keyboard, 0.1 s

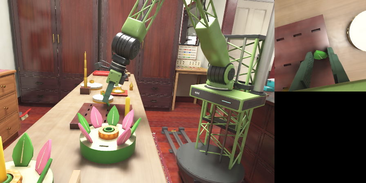R -122 234 708, -32 95 -3, -8 0 100, 34. Base. Camera 1077, 2 25 97, 100 -7 0

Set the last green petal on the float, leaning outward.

> x2
